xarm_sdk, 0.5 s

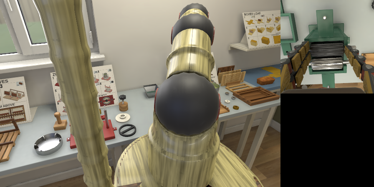R 748 -376 149, 1 0 -100, 8 -100 0, 75. Base. Camera -240 148 690, 86 -17 -48, -22 -98 -4
arm.set_servo_cartesian([748.4, -376.1, 148.7, 179.8, -0.3, 4.7])
arm.set_gripper_position(480)
base.move(0.0, 0.0, 0.0)

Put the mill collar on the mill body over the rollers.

arm.set_servo_cartesian([748.2, -375.9, 148.7, 179.8, -0.3, 4.7])
arm.set_gripper_position(551)
